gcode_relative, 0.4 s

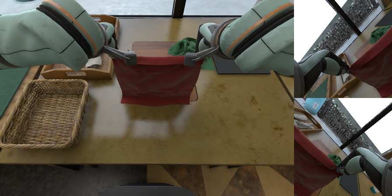R 509 -134 223, 25 0 -97, 97 -1 25, 0, tips 11 30 106, 15 40 104, 5 40 106. L 511 90 223, 24 0 -97, -97 0 -24, 0, tips 13 -33 106, 19 -41 105, 5 -39 106. Base. Head 0 43. Camera 210 0 485, 52 0 -85, 0 -100 0

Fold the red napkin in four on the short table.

T1 G91 G1 X24.5 Y0.6 Z-20.0 A0.0 B2.0 C0.0 S0.0
T2 G91 G1 X23.5 Y0.0 Z-20.6 A0.2 B2.1 C0.0 S0.0
